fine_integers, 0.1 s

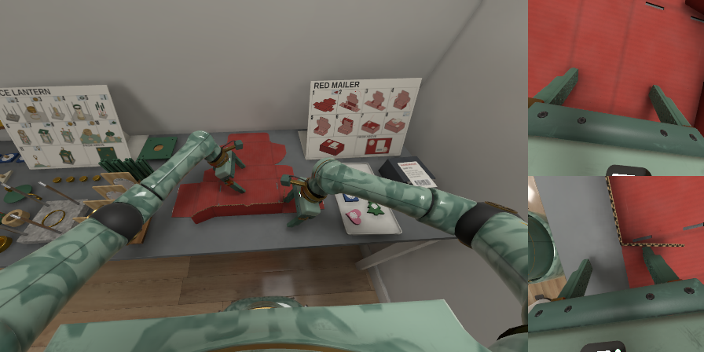R 405 -101 36, 0 38 -92, 100 -1 0, 78. L 565 61 18, 0 -50 -87, -100 -1 0, 109. Base. Head -3 53. Camera 155 -4 572, 60 -3 -80, -5 -100 0
40486,-10085,3554,-20103,-19999,-4021,7807,56528,6077,1802,19359,-19201,5183,10944,0,0,0,-518,9301

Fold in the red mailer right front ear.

41168,-7265,3189,-19845,-19749,-4438,6707,56353,5994,857,19344,-19234,5067,11000,8,3,0,-517,9305
